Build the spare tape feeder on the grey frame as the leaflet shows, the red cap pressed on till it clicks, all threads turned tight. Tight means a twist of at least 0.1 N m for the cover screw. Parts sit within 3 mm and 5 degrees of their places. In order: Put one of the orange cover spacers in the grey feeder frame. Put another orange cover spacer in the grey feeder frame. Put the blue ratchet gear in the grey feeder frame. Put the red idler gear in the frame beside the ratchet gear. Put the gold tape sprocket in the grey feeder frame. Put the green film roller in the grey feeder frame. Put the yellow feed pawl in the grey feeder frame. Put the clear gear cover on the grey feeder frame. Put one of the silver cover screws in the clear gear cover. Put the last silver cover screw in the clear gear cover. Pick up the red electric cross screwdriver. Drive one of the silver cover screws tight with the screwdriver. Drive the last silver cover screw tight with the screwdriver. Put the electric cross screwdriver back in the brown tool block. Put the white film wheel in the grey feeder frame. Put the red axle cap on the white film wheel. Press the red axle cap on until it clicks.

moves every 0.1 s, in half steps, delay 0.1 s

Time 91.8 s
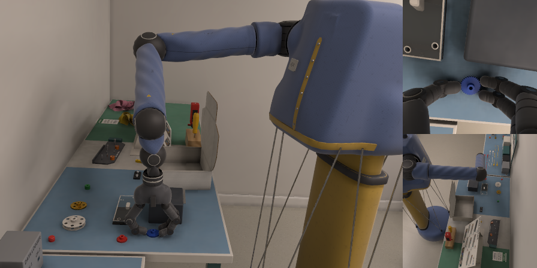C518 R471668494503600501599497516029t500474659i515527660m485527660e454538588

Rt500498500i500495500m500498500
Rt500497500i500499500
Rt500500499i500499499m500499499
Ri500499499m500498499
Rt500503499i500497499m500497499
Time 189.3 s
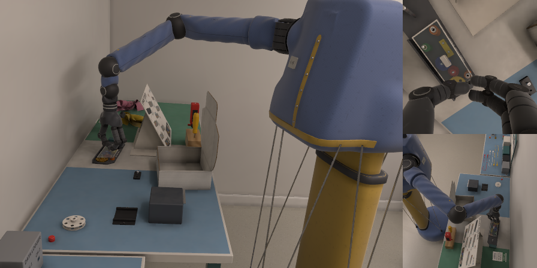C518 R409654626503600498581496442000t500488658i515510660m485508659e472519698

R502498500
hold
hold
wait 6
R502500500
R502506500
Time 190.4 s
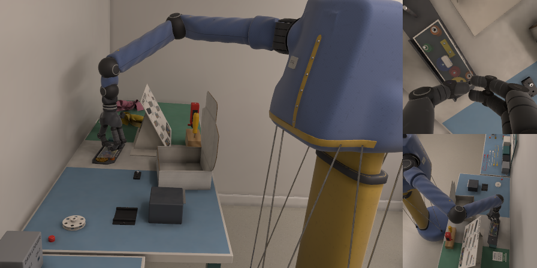C518 R409654626502600498581497442000t500488658i515510660m485508659e472519698

R504508499e496502493
R503508497
R501506498
R502510500
R502508500498500500500
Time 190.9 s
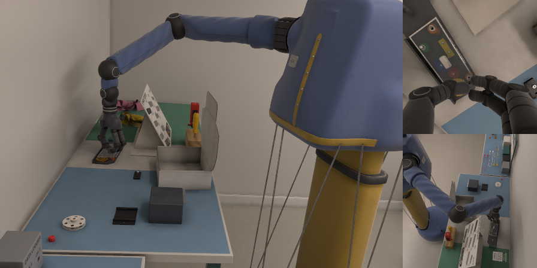C518 R409657626503600499581497442000t500488658i515510660m485508659e471520697

R501508498
R502506500
R503502497
R503500497
hold
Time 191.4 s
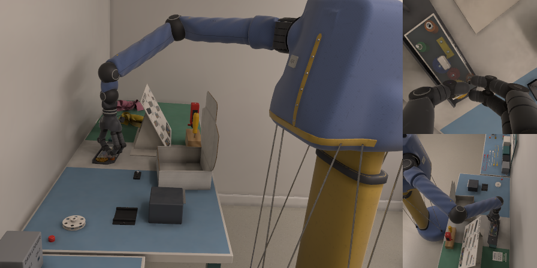C518 R408659626503600498581497442000t500488658i515510660m485508659e471521697

R502500500
R504502499
R504502499
R502500500
R501500498
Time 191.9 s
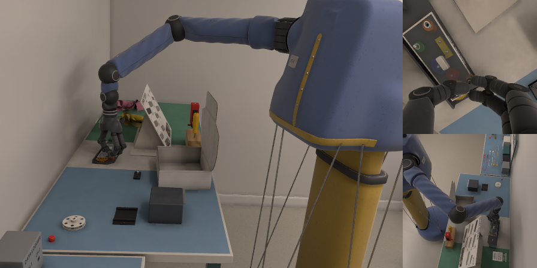C518 R409661626503600498581497442000t500488658i515510660m485508659e471522697

hold
R501500498t500501500i500496498
R502500500
hold
hold
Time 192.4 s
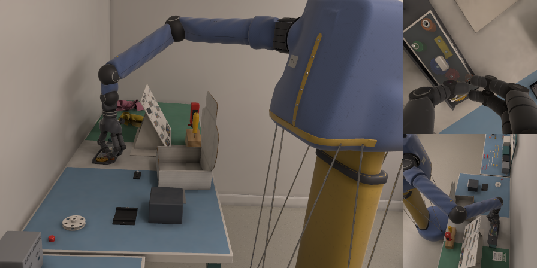C518 R408661626503600498581497442000t500488658i515510660m485508659e471522696

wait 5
Ri500497498
Ri500499499
Rt500499500i500501500m500501500
Rt500497500i500502500m500503500
Rt500496500i500504500m500504500
Rt500495500i500505500m500505500
Rt500497500m500505500
Rm500504501
R503494497
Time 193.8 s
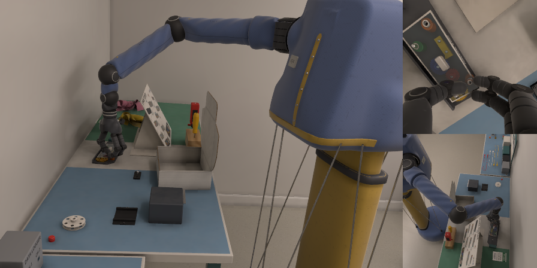C518 R408661626503600498581497442010t500483658i515515660m485514659e471522696

R503488497i500501500
R504480499t500498500i500502500m500502500
R507470496500500502500m500502500
R514460488499502506500
R533460473501502514500t500500501m500501501
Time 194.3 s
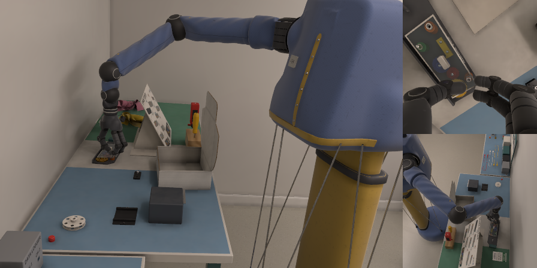C518 R409657625501600498581497442013t500481658i515517660m485517659e471521698

R553466456501502520500
R571476437500504525500
R581486427497504521500e506504507
R584494424498504507500e488502484
R580500425498504492500
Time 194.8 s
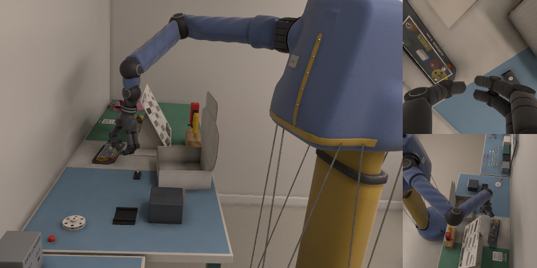C518 R425651611484599497579511439014t500481659i515518660m485518660e475519703

R576510432499504478500
R568516440499504471500
R549520457501502477500
R531522474502502485500
R516518490
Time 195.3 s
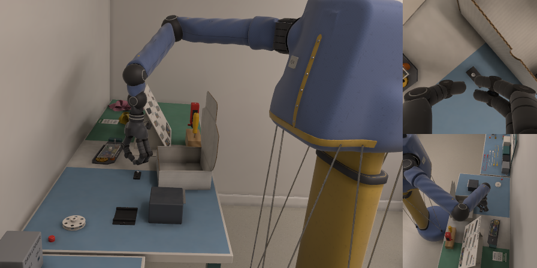C518 R441655597500600497578498437014t500481659i515518660m485518660e468522692

R507510496
R504504499
hold
hold
hold
hold
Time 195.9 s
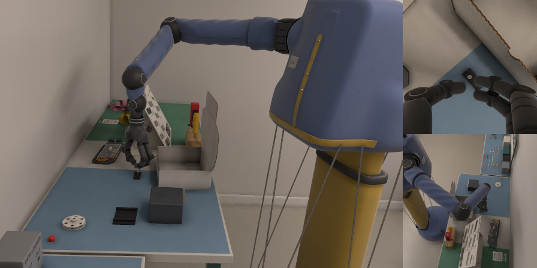C518 R442658596502600498577497436014t500481659i515518660m485518660e467524689

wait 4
R504502499
R504510499e500506498
R501518498e499510496
R501524498e499514496
R501526498e500516498
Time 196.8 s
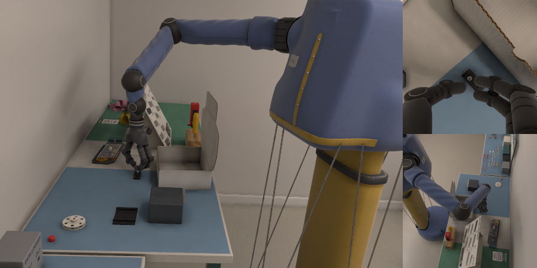C518 R442661596503600498577497437014t500481659i515518660m485518660e466525689

R504524499500500500500e500516498
R502514500e500510498
R502510500
hold
hold
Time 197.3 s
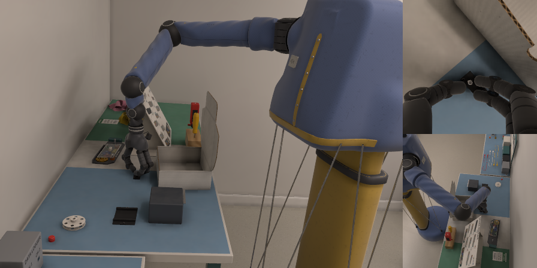C518 R442666596503600498577497437014t500481659i515518660m485518660e466528687

Rt500504500i500496500m500495500
Rt500505500i500495500
Rt500505500i500495500m500495500
Rt500504500i500495500m500494500
Rt500504500i500495500m500495500
Rt500501500i500498500m500495500
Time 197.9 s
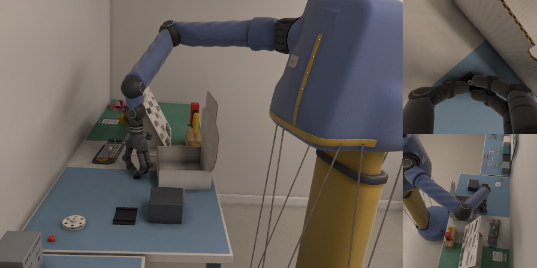C518 R442666596503600498577497437003t500487659i515512660m485512660e466528687

Rt500500499i500499499m500500499
Rt500501497i500498498m500500498
hold
Rt500503499i500497499m500498499
hold
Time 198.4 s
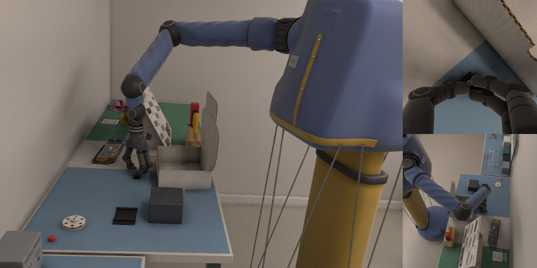C518 R442666596503600498577497437000t500488657i515511659m485509659e466528687

hold
hold
R504494499
R502488500
R497478505
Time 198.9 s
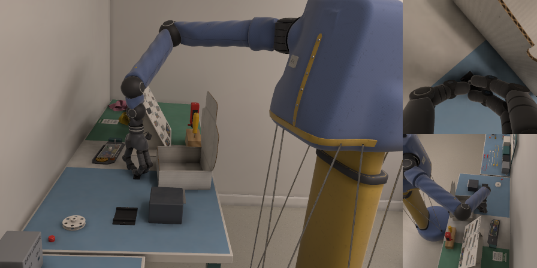C518 R442666596503600498577497437000t500489658i515511660m485507658e466528687

R491472515
R477466532500498500500
R463464552
R453466567500498500500e522476540
R447470577500498500500e525478541
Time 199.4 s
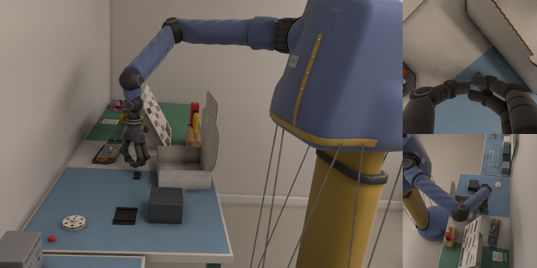C518 R437659603503600498578497437000t500489658i515511660m485507658e469524693

R444474584500498500500e527482543
R447476585500498500500e527488541
R450480589502496500500e525488535
R450482589e524492531
R450484591e524494529
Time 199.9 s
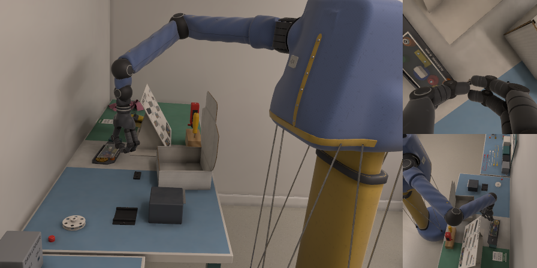C518 R423653625503600497579496439000t500489658i515511660m485507658e476519704

R455488592500498502500e522496532
R457490593500496502500i500496498e519496528
R463498592e518502522
R468502580e512504516
R478508561502498500500e503506505
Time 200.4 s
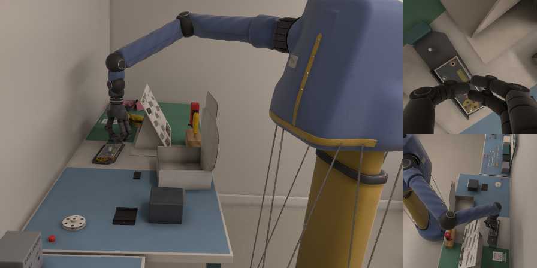C518 R410651649503600497581496441000t500489658i515511660m485507658e482517712

R487508538
R494504518
R499498504500500502500
hold
hold
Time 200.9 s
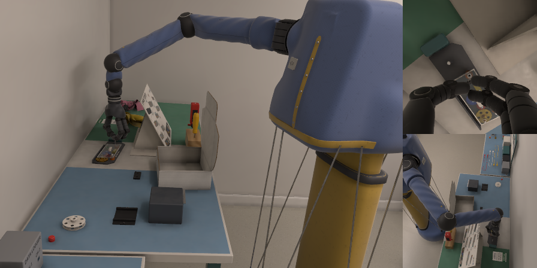C518 R407654659503600498581496442000t500489658i515511660m485507658e484517714

hold
hold
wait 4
R501496498
hold
hold
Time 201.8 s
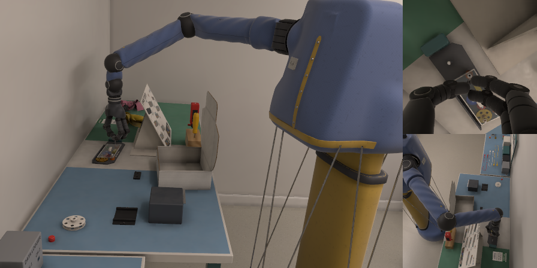C518 R406654659503600498581496442000t500489658i515511660m485507658e484517714

hold
R504498499
R503502497
R501504498
R501506498
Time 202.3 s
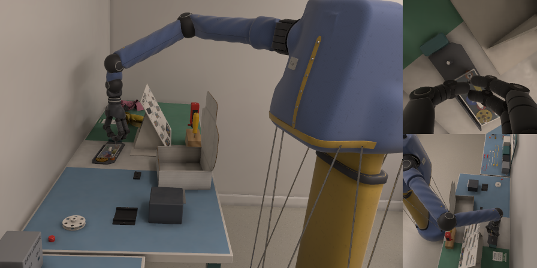C518 R406655659503600498581496442000t500489658i515511660m485507658e483518713

R502506500
R502506500
R502506500
R504506499
R504506499
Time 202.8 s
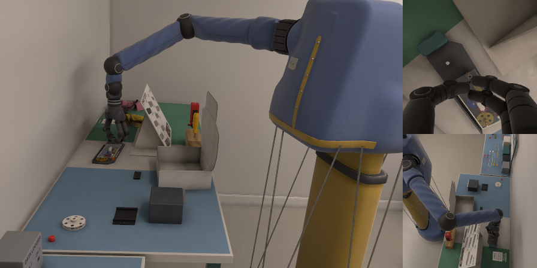C518 R406657659503600498581496442000t500489658i515511660m485507658e483519713

R504506499
R502504500
R502502500
hold
R503500497
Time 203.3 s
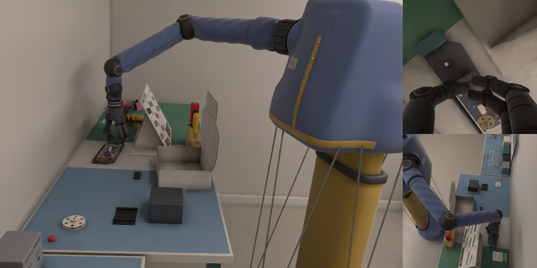C518 R406659659503600498581496442000t500489658i515511660m485507658e483520713

hold
R504500499
R502502500
hold
R501500498
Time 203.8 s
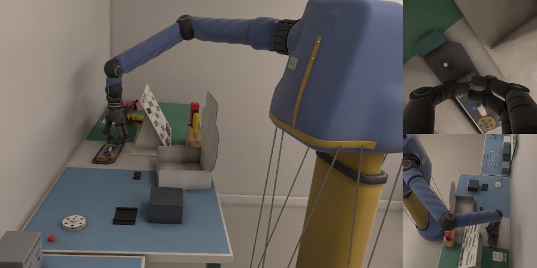C518 R406660659503600498581496442000t500489658i515511660m485507658e482521712

R503500497
R504500499
R502496500
R502496500
Rt500501500i500495497
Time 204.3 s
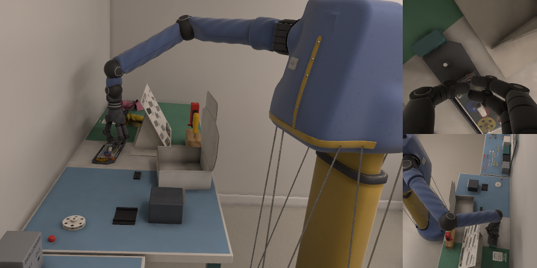C518 R406661659503600498581496442000t500489658i515511660m485507658e482521712

hold
hold
hold
hold
hold
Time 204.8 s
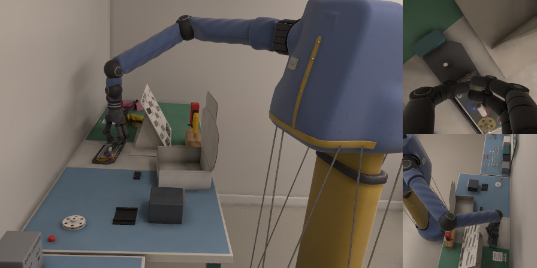C518 R406661659503600498581496442000t500488659i515510660m485507658e482521712

hold
R503498497
hold
R503498497
Rt500503498i500497499
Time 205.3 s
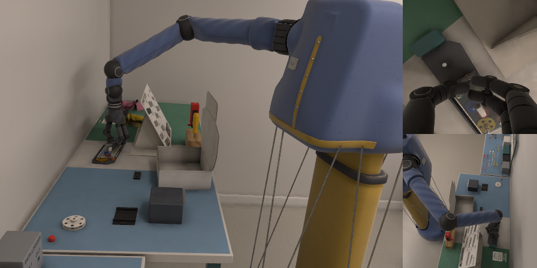C518 R406661659503600498581496442000t500488659i515510660m485507658e482521712

R504498499
R504498501
R505498503
R502496500
R504496501
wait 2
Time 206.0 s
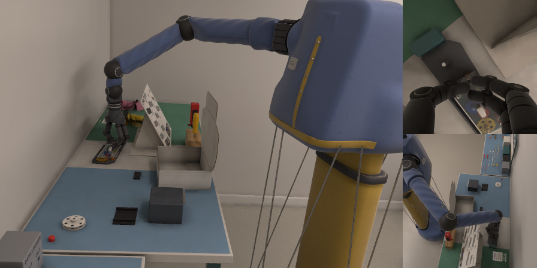C518 R407661659503600498581496442000t500489658i515511660m485507658e482521712

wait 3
R502496501t500501499i500499499
Rt500499500i500501500
Rt500498500i500502500m500502500
Rt500496500i500503500m500504500
Rt500495500i500504500m500505500
R504496499t500495500i500504500m500507501
hold
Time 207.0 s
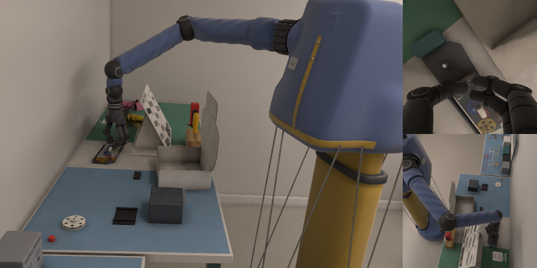C518 R407661659503600498581496442006t500484659i515514660m485511658e483521713

Rm500504501
hold
hold
R503492497
R503486497
R503474497
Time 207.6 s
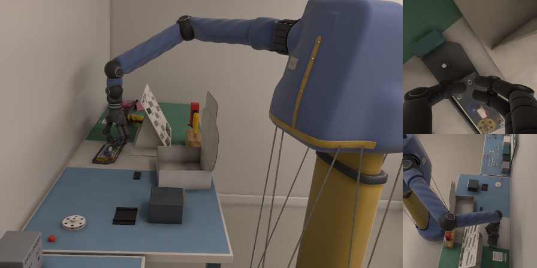C518 R407661659503600498581496442011t500482658i515516660m485516660e483521713

R504464499
R504458499
R502458500
R501464498
R501476498
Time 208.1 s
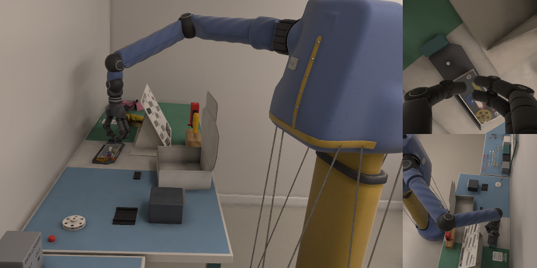C518 R407653659503600498581497442011t500482658i515516660m485516660e485518715

R501486498
R501492498
hold
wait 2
R501496494 B500500499
R499496486500498500500 B500500497
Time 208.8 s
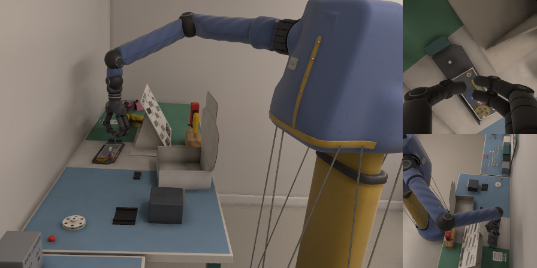C518 R407650659503600498581496442011t500482658i515516660m485516660e485517715

R495496481 B500500494
R494496475500496500500 B500500492
R492496469500496500500 B500500490
R490498463500496500500 B500500488
R486498456500494500500e470502467 B500500486
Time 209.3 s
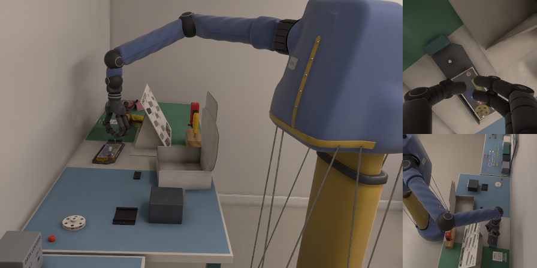C518 R407650659503600498582496442011t500482658i515516660m485516660e485517715

R484496450500494500500e466498460 B500500485
R482494445501494502500e466500462 B500500483
R480494441501492502500e464502459 B500500482
R482500436500492500500e461508456 B500500480
R478498434500492500500e458504451 B500500479
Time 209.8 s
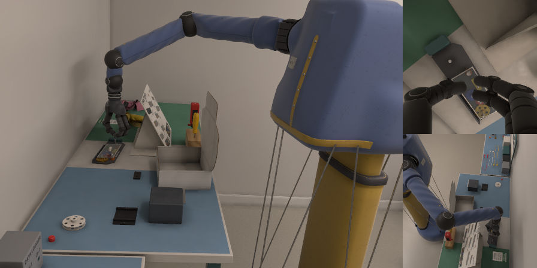C518 R407650658503600498582497442011t500482658i515516660m485516660e485517713

R476496430500490500500 B500500478
R476496428498490501500 B500500477
R477496423498490501500 B500500476
R476498425500490500500 B500500476
R474496420500490500500 B500500475
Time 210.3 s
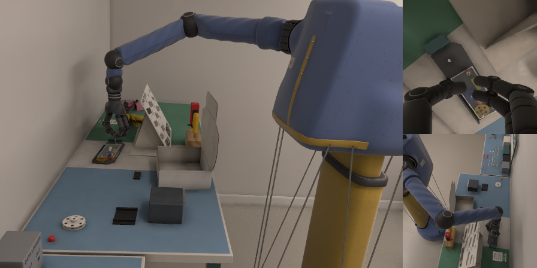C518 R407650658503600497582496442011t500482658i515516660m485516660e487517712

R474496422501490502500 B500500474
R475496423501490502500e457502441 B500500475
R475496423500490500500 B500500476
R474496423500492500500 B500500476
R476498426500492500500 B500500476
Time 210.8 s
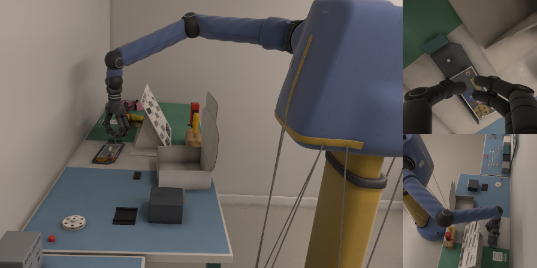C518 R406650658503600498582496443011t500482658i515516660m485516660e489518708

R478496428498490501500 B500500477
R478496432499490503500 B500500478
R480498437501492502500 B500500480
R480498439500492500500 B500500481
R482496443500494500500e468504451 B500500482
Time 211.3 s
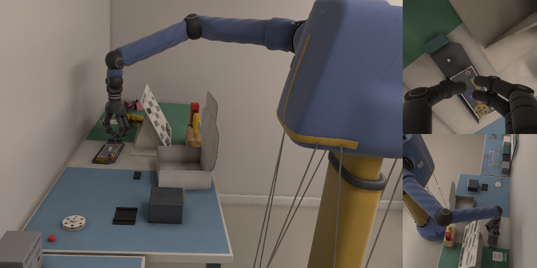C518 R407650658503600498582496442011t500482658i515516660m485516660e491519707

R483496449500494500500e470504455 B500500483
R485496454500494500500e472504459 B500500485
R488496459500494500500 B500500487
R490496465 B500500489
R491498472501498502500 B500500491
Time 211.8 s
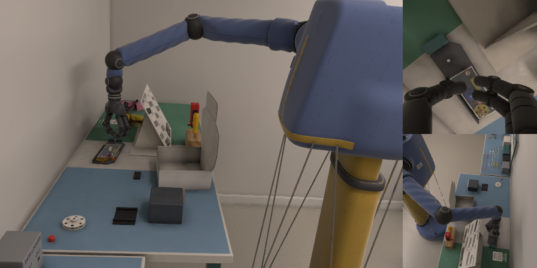C518 R407650658503600498582496442011t500482658i515516660m485516660e492518704

R494498479501498502500 B500500493
R498496484500498500500 B500500496
R500496490 B500500498
R501496494
hold
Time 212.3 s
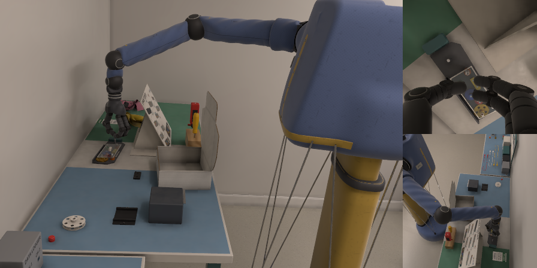C518 R407650658503600498581496442011t500482658i515516660m485516660e493519704

hold
R503490498t500492500i500508499m500509500
R502480499t500484501i500516500m500517501
R500458500501498502500t500480506i500521507m500522507
R500438503501498504500
R498416507502494509500
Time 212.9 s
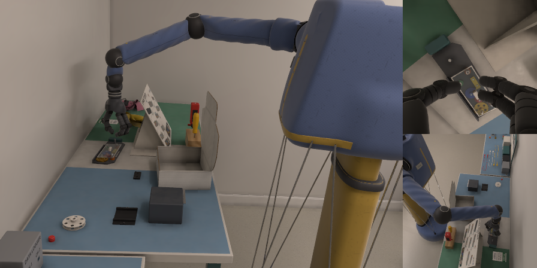C518 R406644659502600498582497443046t500465662i515534664m485534664e494515706

R497400512501492512500i500503501
R501388514503490513500t500499501e526438530
R506386518504488512500e535432536
R515386519505486514500e541434539
R525390519505488514500e548442546
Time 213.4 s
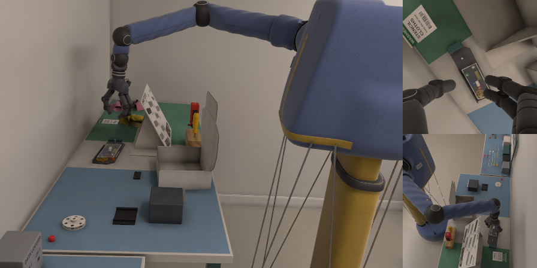C518 R406621662492600500586507449056t500460665i515539667m485539666e501501714

R540394522505488514500e556448553
R554404527505486514500e565452558
R568420533507486512500
R582434538509484511500
R593454542509484508500
